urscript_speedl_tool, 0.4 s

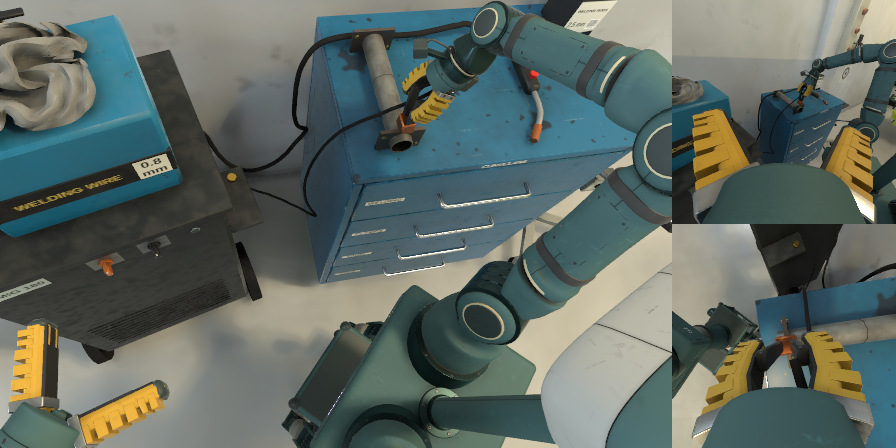R 235 695 534, -45 89 -8, -19 0 98, 40. L -168 477 45, 43 7 90, 90 2 -43, 87. Camera 1887, 11 92 37, 99 -12 0

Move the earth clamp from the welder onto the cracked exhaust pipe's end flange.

speedl(in_tool([-0.015, -0.002, 0.033, 0.00, 0.00, 0.00]), a=5) # right
rq_move(166) # right
speedl(in_tool([0.000, 0.000, 0.000, 0.00, 0.00, 0.00]), a=5) # left
rq_move(1) # left
